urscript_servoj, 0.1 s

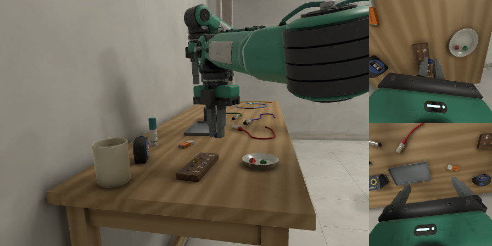R joints 78 16 -56 75 69 -116 50, 686 -98 208, 0 0 -100, 0 100 0, 110. L joints 76 38 -77 102 79 -96 127, 588 171 84, 1 1 -100, -91 42 -1, 15. Torso joints 574. Camera 466 863 252, 28 -94 -19, -96 -28 -6
servoj([1.3659, 0.2853, -0.9779, 1.3107, 1.2084, -2.0173, 0.8809]) # right
rq_move(0) # right
servoj([1.3286, 0.6692, -1.3496, 1.7737, 1.3802, -1.6758, 2.2149]) # left
rq_move(221) # left
set_torso([0.574])

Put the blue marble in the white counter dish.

servoj([1.2996, 0.7078, -1.3459, 1.9181, 1.3762, -1.6855, 2.3227]) # left
rq_move(227) # left
